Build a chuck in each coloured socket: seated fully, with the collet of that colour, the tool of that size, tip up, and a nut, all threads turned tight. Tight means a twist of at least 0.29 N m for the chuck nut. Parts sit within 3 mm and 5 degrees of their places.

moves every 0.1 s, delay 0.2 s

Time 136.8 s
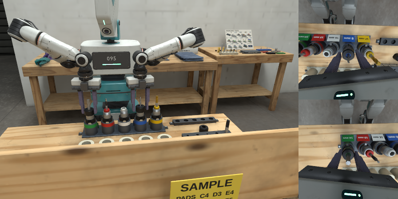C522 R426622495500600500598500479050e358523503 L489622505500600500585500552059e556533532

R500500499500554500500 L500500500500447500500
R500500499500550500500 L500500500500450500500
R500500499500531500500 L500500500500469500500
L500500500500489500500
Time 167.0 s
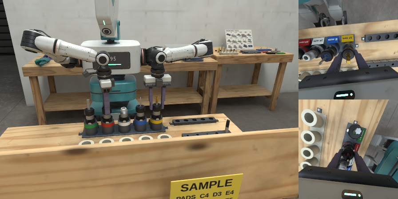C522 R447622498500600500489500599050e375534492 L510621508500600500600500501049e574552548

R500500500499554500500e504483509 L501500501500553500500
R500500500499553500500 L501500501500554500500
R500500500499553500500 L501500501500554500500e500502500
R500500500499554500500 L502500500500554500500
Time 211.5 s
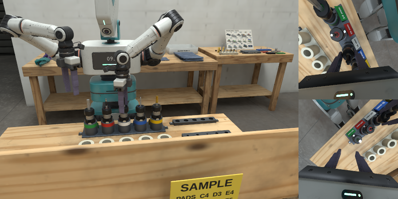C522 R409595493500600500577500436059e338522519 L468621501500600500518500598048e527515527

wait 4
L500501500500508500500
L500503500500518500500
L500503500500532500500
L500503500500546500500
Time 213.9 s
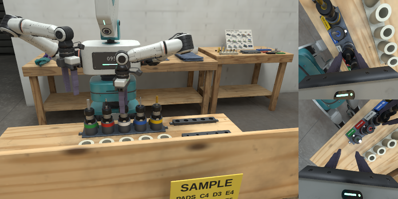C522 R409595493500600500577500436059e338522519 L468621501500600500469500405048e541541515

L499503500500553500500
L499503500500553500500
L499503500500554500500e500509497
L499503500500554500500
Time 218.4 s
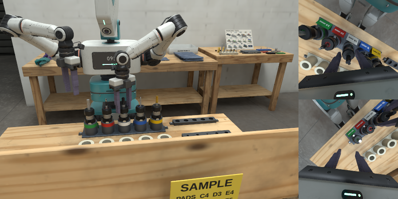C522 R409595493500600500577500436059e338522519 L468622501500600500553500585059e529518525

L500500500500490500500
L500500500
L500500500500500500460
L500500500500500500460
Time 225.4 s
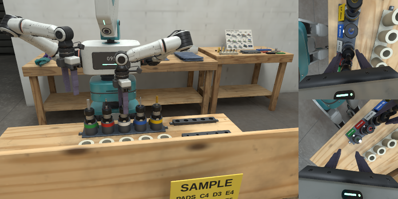C522 R409595493500600500576500436059e338522519 L468622501500600500558500419060e538535517

L500500500499447500500
L500500500500447500500
L500500500500446500500e493485506
L500500500500446500500
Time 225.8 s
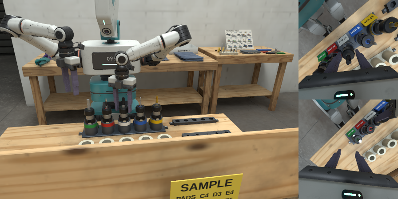C522 R409595493500600500576500436059e338522519 L468622501500600500599500487060e536530519

L500500501500447500500
L500500500500447500500e490483509
L500500500500446500500
L500499500500446500500
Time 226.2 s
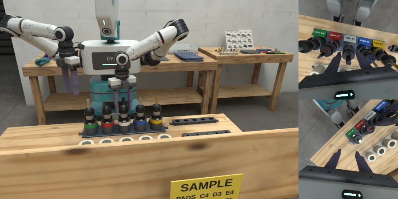C522 R409595493500600500576500436059e338522519 L468622501500600500577500564060e532522523

L500499500500450500500
L500500500500469500500
hold
hold
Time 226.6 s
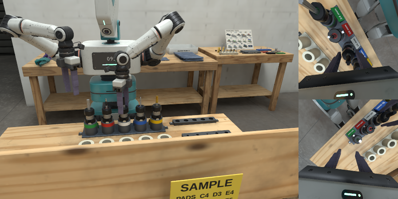C522 R409595493500600500577500436059e338522519 L468622501500600500519500598060e528516526

L500500500500500500460
L500500500500500500460
L500500500500500500460
L500500500500500500460
L500500500500500500490
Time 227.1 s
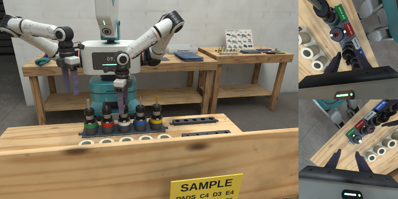C522 R409595493500600500577500436059e338522519 L468622501500600500518500598050e527516526

L500500500500500500490
L500500500500500500490
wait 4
L500500500500523500500
L500500500500546500500
L500500500500554500500
L500500500500554500500
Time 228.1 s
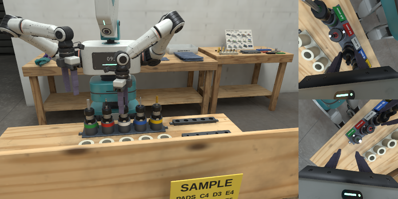C522 R409595493500600500576500436059e338522519 L468622501500600500541500591050e530520524

L500500499500553500500e509514492
L500500499500553500500
L500500499500554500500
L499500499500554500500
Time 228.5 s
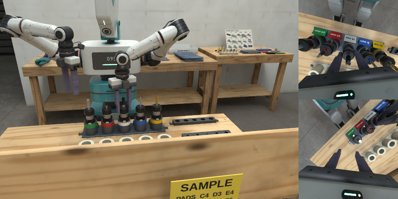C522 R409595493500600500577500436059e338522519 L468622501500600500595500532050e535527521

L499500499500554500500
L499500499500554500500e505512496
L499500499500554500500
L499500499500554500500
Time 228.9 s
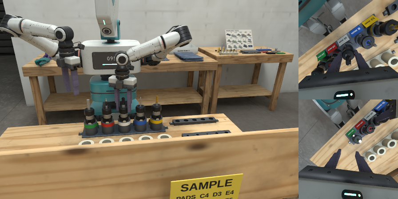C522 R409595493500600500577500436059e338522519 L468622501500600500588500452050e538533518

L499500499500554500500
L498500500500553501500e503510496
L498500500500553501500
L498500500500554500500
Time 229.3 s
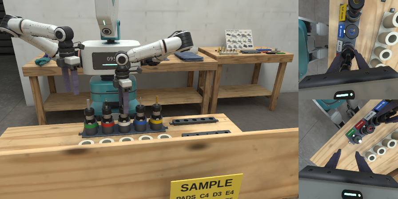C522 R409595493500600500577500436059e338522519 L468622501500600500525500403050e540539516

L498500500500554500500
L498500500500554500500e501509497
L498500500500554500500
L498500501500554500500
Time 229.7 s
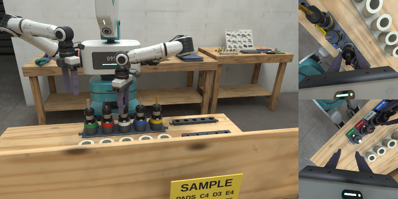C522 R409595493500600500577500436059e338522519 L468622501500600500446500416050e541544515

L499500501500554500500e501508498
L499500501500554500500
L499500501500554500500
L499500501500554500500e500507498
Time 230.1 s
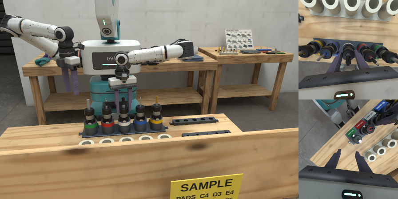C522 R409595493500600500576500436059e338522519 L468622501500600500402500482050e542548514

L499500501500554500500
L499500501500554500500
L500500501500554500500
L500500501500550500500e500505499
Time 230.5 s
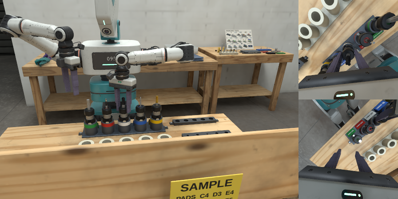C522 R409595493500600500576500436059e338522519 L468622501500600500420500560050e542552513

L500500501500531500500
L500500500500511500500
hold
hold
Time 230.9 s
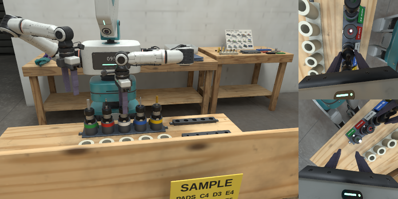C522 R409595493500600500576500436059e338522519 L468622501500600500466500594050e542554512

L500500500500500500510
hold
hold
hold
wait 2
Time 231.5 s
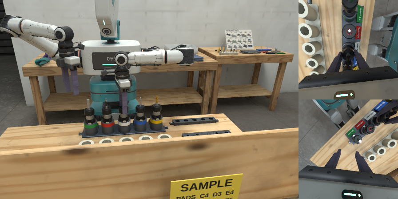C522 R409595493500600500577500436059e338522519 L468622501500600500467500594060e542554512

L500500500500497500500
L500500500500479500500
L500500500500460500500
L500500500500453500500e500491502
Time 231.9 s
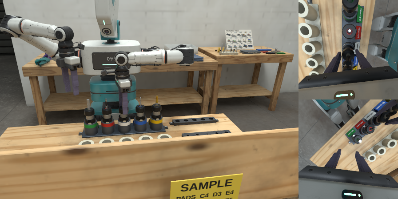C522 R409595493500600500577500436059e338522519 L468622501500600500461500592060e542553512

L500500500500452500500
L500500501500451500500
L500500501500451500500
L500500500500451500500e499491502
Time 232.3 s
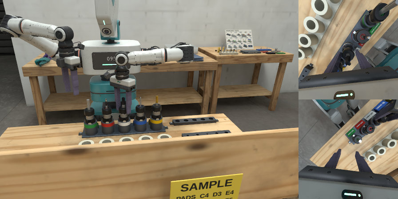C522 R409595493500600500577500436059e338522519 L468622501500600500410500544060e542550513

L500500500500451500500
L500500500500451500500
L500500500500451501500
L500500500500451501500e499491503
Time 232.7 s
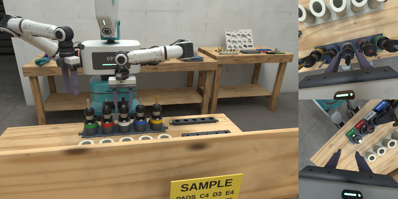C522 R409595493500600500577500436059e338522519 L468622501501600500404501471060e541547514

L500500500500452500500
L499499500500452500500
L500500500500454500500e498490503
L500500500500472500500
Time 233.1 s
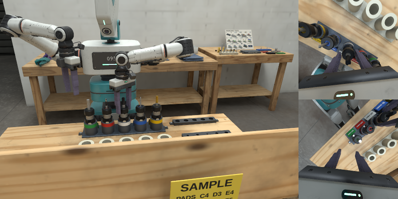C522 R409595493500600500577500436059e338522519 L468622501500600500449500414060e541543515

L500500500500491500500
hold
L500500500500500500460
L500500500500500500460
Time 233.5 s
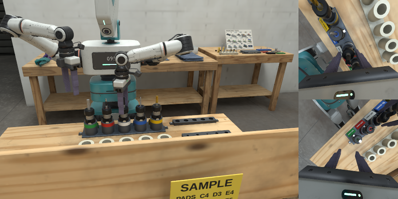C522 R409595493500600500577500436059e338522519 L468622501500600500482500402060e540541515

L500500500500500500460
L500500500500500500460
L500500500500503500490
L500500500500519500490
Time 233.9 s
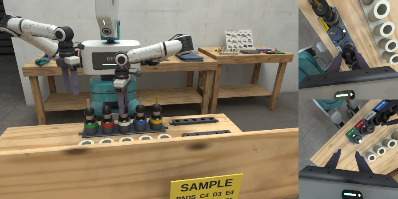C522 R409595493500600500577500436059e338522519 L468622501500600500482500402050e540541515

L500500500500536500490
L500500500500543500500e502507498
L500500500500544500500
L500500499500544500500
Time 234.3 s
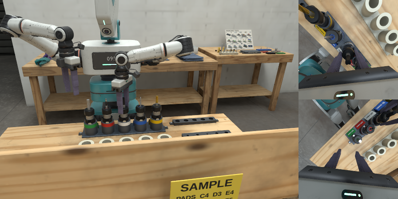C522 R409595493500600500577500436059e338522519 L468622501500600500448500415050e541544514

L500500499500544500500
L500500499500544500500e501506499
L499500499500545500500
L499500499500545500500
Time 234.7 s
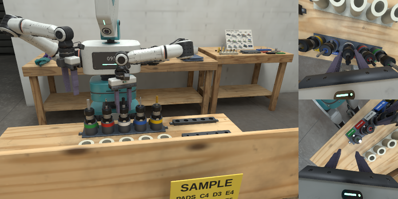C522 R409595493500600500577500436059e338522519 L468622502500600500406500466050e541547514

L499500499500543500500
L499500499500537500500
L499500499500528500500e500502499
L499500499500516500500
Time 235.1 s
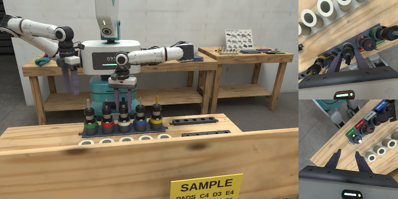C522 R409595493500600500576500436059e338522519 L468622501500600500405500531050e542551513

hold
hold
hold
L499500499500510500500
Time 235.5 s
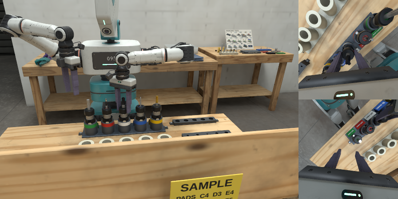C522 R409595493500600500577500436059e338522519 L468622501500600500413500550050e542551513

L499500499500519500500
L499500499500514500500
hold
hold
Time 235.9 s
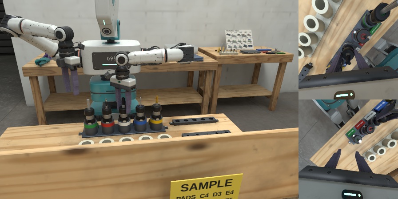C522 R409595493500600500577500436059e338522519 L468622501500600500423500564050e542552513

L498500499500510500500
L498500499500519500500
L498500499500514500500
hold
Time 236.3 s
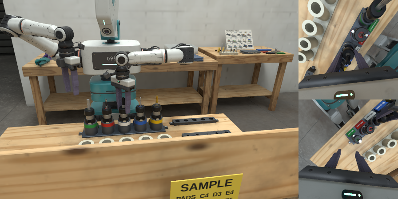C522 R409595493500600500577500436059e338522519 L468622501500600500431500573050e542553512

hold
L499500500500511501500
L499500500500520501500e499501500
L498500500500514500500
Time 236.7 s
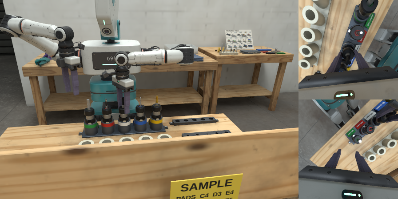C522 R409595493500600500577500436059e338522519 L468622501501600500440500580050e542554512

hold
hold
L498500500500501500510
hold
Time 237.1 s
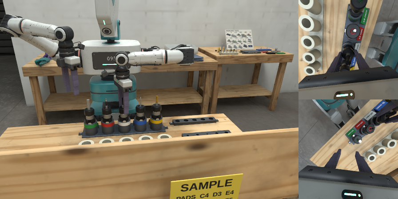C522 R409595493500600500577500436059e338522519 L468622501500600500453500588050e542553512

hold
hold
L500500500500497500500
L501500500500478500500
L500500500500458500500
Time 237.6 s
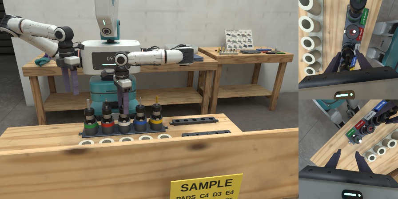C522 R409595493500600500576500436059e338522519 L467622501500600500453500588060e542553512

L500500500500449500500e500491502
L500500500500448500500
L500500500500448500500
L500500500500447500500e500490503
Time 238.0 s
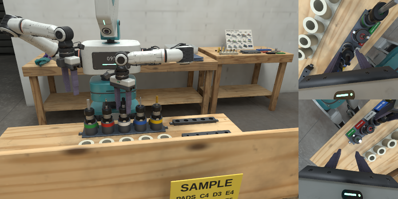C522 R409595493500600500577500436059e338522519 L468622501500600500410500544060e541550513

L500500500500447501500
L500500500500448500500
L500500500500448500500
L500500500500448500500e498489503
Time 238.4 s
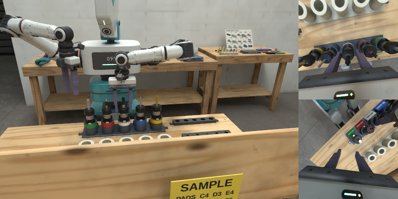C522 R409595493500600500576500436059e338522519 L468622501500600500406500466060e541547514

L500500500500448500500
L500499500500447500500
L500500500500447500500
L500500500500448500500e498487504
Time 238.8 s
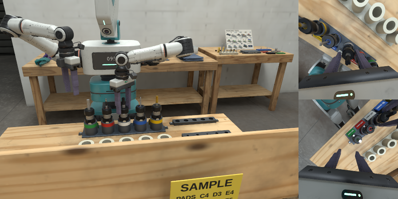C522 R409595493500600500577500436059e338522519 L468622501500600500459500409060e540542515

L500500500500448500500
L500500500500448500500
L500500500499447500500
L500500500500447500500e496486505
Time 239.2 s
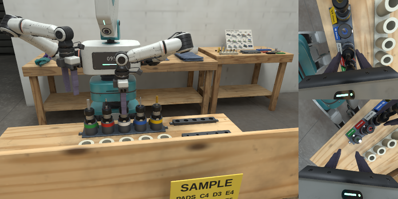C522 R409595493500600500577500436059e338522519 L468622501500600500537500407060e539537516

L499500500500448500500
L500500500500448500500
L500500500500448500500
L500500500500448500500
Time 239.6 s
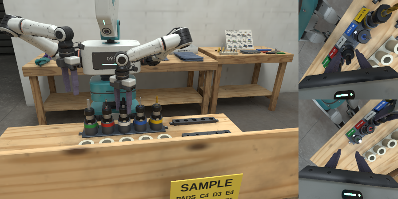C522 R409595493500600500577500436059e338522519 L468622501500600500593500462060e537532518

L500499500500447500500e491484507
L500500500500447500500
L500500500500448500500
L500500500500448500500
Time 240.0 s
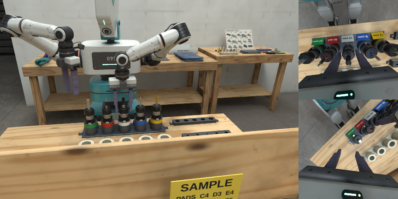C522 R409595493500600500576500436059e338522519 L468622501500600500591500541060e534525521

L500500500500448499500
L500500500500451499500e486483509
L500499500500470500500
L500499500500490500500
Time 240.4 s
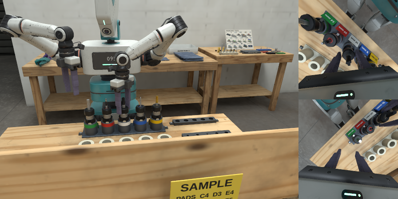C522 R409595493500600500576500436059e338522519 L468622501500600500535500594060e529518525

hold
L500500500500500500460
L500500500500501500460
L500500500500501500460
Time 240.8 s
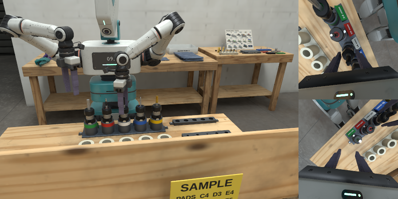C522 R409595493500600500577500436059e338522519 L468622501500600500518500598060e528518525

L500500500500500500460
L500500500500500500490
L500500500500500500490
L500500500500502500490
L500500500500514500500
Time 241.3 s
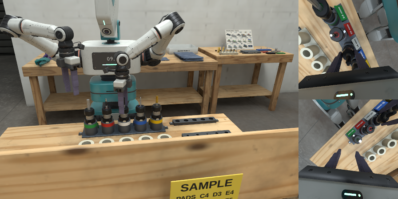C522 R409595493500600500577500436059e338522519 L468622501500600500518500598050e528518525

L500500500500528500500
L501500500500534500500
L500500500500533500490
L500500499500532500490
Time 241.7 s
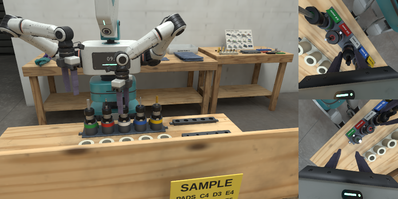C522 R409595493500600500577500436059e338522519 L468622501500600500549500587049e531521524

L500501500500528500490
L500501499500517500490
L499501500500507500490
L500501499
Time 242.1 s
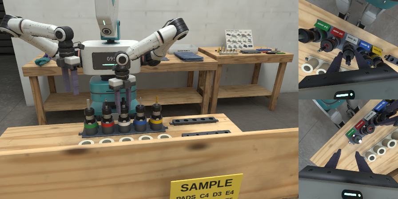C522 R409595493500600500577500436059e338522519 L468622501500600500577500564050e533524522

hold
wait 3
L500501499500515500500
L500501499500529500500
L500501499500533500500
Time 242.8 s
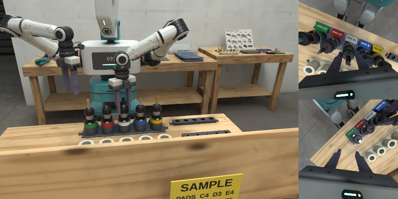C522 R409595493500600500577500436059e338522519 L468622501500600500580500560050e534525521

L499500500501534500500e504508496
L500500499500533500500
L499500499500528500500
L499500499500517500500
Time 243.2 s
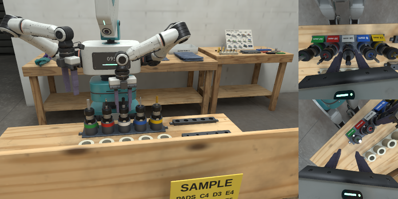C522 R409595493500600500577500436059e338522519 L468622502500600500599500516050e536529520

hold
hold
L499500499500502500510
hold
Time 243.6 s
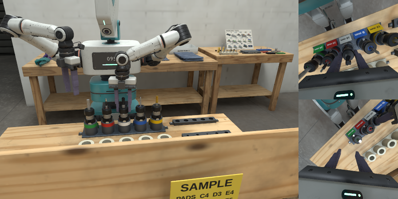C522 R409595493500600500577500436059e338522519 L468622501500600500600500497049e536530519

hold
hold
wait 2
L500498501
L500487501
